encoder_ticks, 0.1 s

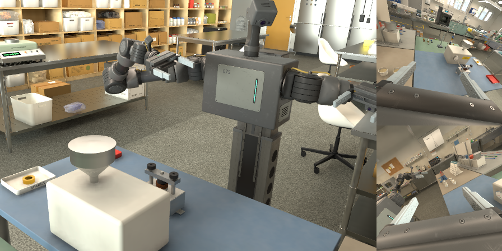R joints 71 45 -33 127 -49 15 -63, 442 -78 1265, 10 98 -14, 96 -14 -25, 110. L joints 97 124 -60 136 -42 21 -68, 340 487 1226, 88 -33 -33, -32 -94 8, 110. Torso joints 716. Base. Camera 1436 659 1516, -77 -53 -34, -58 81 5
2860,2557,1678,3497,1491,2221,1326,110,3149,3458,1368,3598,1565,2281,1278,110,716,0,0,2048

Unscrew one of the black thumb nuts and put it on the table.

2859,2556,1677,3496,1491,2220,1324,110,3167,3410,1333,3575,1561,2291,1239,110,717,0,0,2048
